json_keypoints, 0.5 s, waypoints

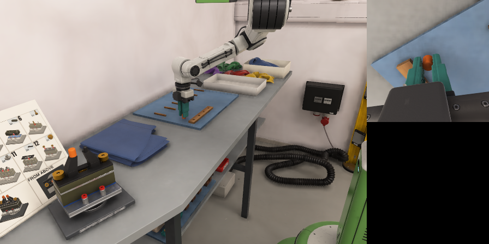R 697 -89 899, 0 0 -100, 95 -32 0, 17. Base. Camera 99 901 1397, 47 -77 -42, -86 -51 -3
{"arm": {"points": [696.8, -88.6, 1018.5, 679.6, -82.9, 898.5, 714.5, -94.7, 898.6]}, "base": [0.0, 0.0, 0.000]}

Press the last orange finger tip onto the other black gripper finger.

{"arm": {"points": [696.3, -88.5, 1087.2, 687.0, -85.4, 967.2, 706.0, -91.9, 967.2]}, "base": [0.1, 0.0, 0.000]}
